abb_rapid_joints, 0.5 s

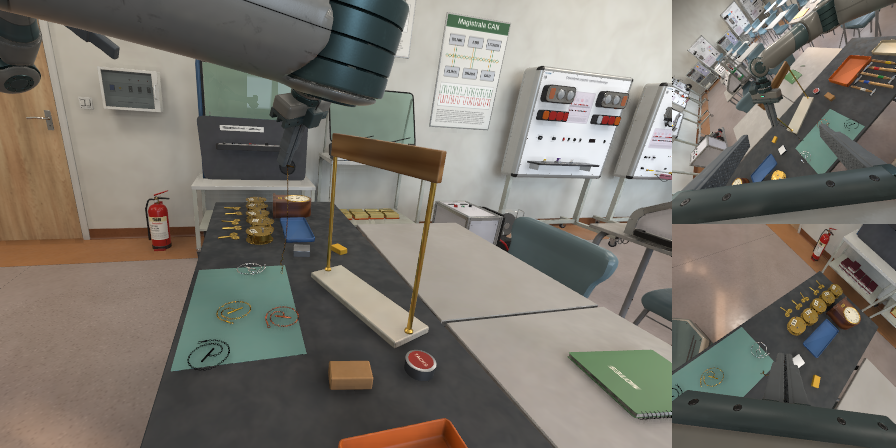R joints 78 42 -73 86 94 -68 135, 737 -181 307, 22 49 -84, 97 -14 18, 3. L joints 76 29 -44 135 -109 86 6, 522 -7 528, 45 -67 -59, -88 -21 -43, 128. Torso joints 833. Camera 124 -671 424, 83 46 -33, 50 -86 7
T_ROB_R: MoveAbsJ [78.0,42.4,-73.2,86.0,94.0,-67.9,134.9], vmax, fine, tool0;
T_ROB_R: g_MoveTo 2.7;
T_ROB_L: MoveAbsJ [75.6,29.3,-43.7,135.0,-108.8,86.2,6.3], vmax, fine, tool0;
T_ROB_L: g_MoveTo 128.0;
Set_torso [833.4];

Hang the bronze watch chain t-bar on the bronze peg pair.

T_ROB_R: MoveAbsJ [85.9,37.8,-71.9,71.4,90.9,-70.2,135.1], vmax, fine, tool0;
T_ROB_R: g_MoveTo 0.0;
T_ROB_L: MoveAbsJ [75.5,29.3,-43.7,135.0,-108.9,86.2,6.3], vmax, fine, tool0;
